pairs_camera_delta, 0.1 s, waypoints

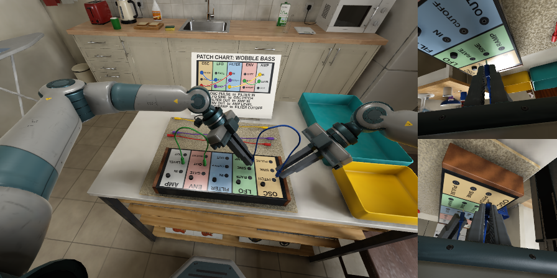R 232 103 521, -68 61 41, 24 71 -66, 11. L 134 69 552, 63 71 31, 44 -66 61, 10. Base. Head 6 47. Camera 563, 0 -68 -74

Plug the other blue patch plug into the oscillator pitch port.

R: position x=-1 y=+5 z=+5 rotation rx=+0.1 ry=+0.2 rz=-0.1 grip=-10 | L: position x=-1 y=+5 z=+6 rotation rx=+0.1 ry=-0.1 rz=+0.0 grip=-10 | base forward=+0 left=+0 turn_left=+0.0 | head pan=-0.8 tilt=-0.1
